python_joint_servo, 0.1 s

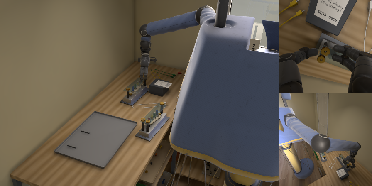R joints 78 76 -99 78 -68 1 -12, 639 -809 114, 1 0 -100, -24 97 -1, 40, tips 0 -32 159, 15 31 160, -15 31 160. Torso joints 848. Base. Camera -69 1045 1127, 32 -80 -50, -93 -38 1
arm.servo_j([1.358, 1.332, -1.733, 1.359, -1.184, 0.015, -0.211])
arm.gripper.move(0.040)
arm.move_thumb(0.000, -0.032, 0.159)
arm.move_index(0.015, 0.031, 0.160)
arm.move_middle(-0.015, 0.031, 0.160)
torso.move(0.848)
base.move(0.000, 0.000, 0.000)

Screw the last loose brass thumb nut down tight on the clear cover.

arm.servo_j([1.365, 1.336, -1.729, 1.364, -1.195, 0.014, -0.211])
